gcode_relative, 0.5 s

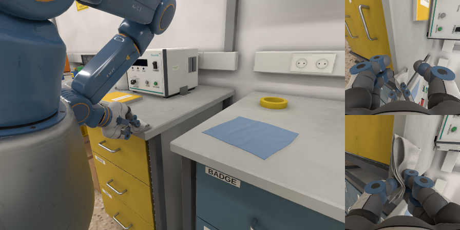R 368 -222 898, 70 -46 -54, 45 -30 84, 0, tips 0 -14 116, 15 7 119, -15 6 119. L 448 -71 947, 58 -58 -57, 40 -41 82, 40, tips 0 32 116, 15 -30 117, -15 -30 117. Camera -198 -318 1135, 93 -7 -35, -9 -100 -4

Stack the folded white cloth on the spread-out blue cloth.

T1 G91 G1 X2.1 Y-3.3 Z13.0
T1 M100 (thumb) 0.0 4.4 -2.1
T1 M100 (index) 0.0 0.0 -0.3
T1 M100 (middle) -0.1 -6.1 -2.5
T2 G91 G1 X0.0 Y0.0 Z0.0 A0.0 B0.0 C0.0 S39.8
